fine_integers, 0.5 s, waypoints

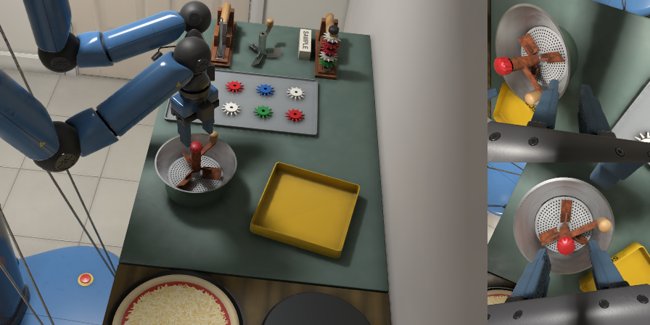R 435 103 169, 4 4 -100, 66 75 6, 52. L 410 218 126, 10 -48 -87, -18 85 -49, 28. Base. Camera 622 -952 1217, -5 69 -73, 99 14 6
43483,10303,16933,10923,29176,815,5200,41010,21808,12619,-3067,29752,-7747,2845,0,0,0

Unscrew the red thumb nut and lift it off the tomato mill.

43686,10087,12811,11011,29402,37,4600,41664,19409,8048,-3066,29750,-7744,2845,-4,18,3
